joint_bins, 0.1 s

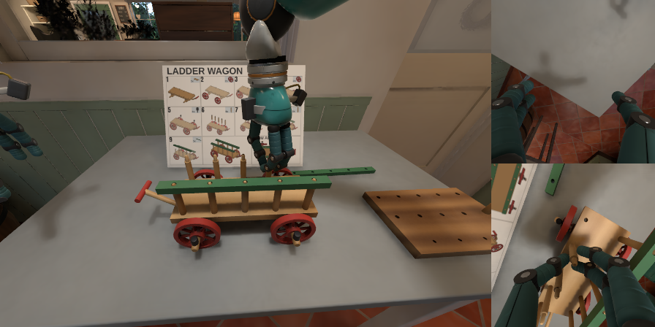R joints 99 35 -98 86 -82 70 39, 466 -62 856, -4 -7 -100, -86 -50 7, 5, tips 0 -13 145, 12 13 147, -12 4 144. L joints 73 83 -76 102 -88 72 -112, 439 379 881, 1 0 -100, -85 -53 0, 118, tips 0 69 145, 12 -67 147, -12 -67 147. Torso joints 479. Base. Head -3 36. Camera 196 -4 1050, 81 -4 -58, -5 -100 0

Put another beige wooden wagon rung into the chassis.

128 128 128 128 128 128 128 34 128 128 128 128 127 128 128 129 129 128 128 128 128 128 128 128 240 128 128 128 128 128 128 128 128 128 128 128 128 128 128 128
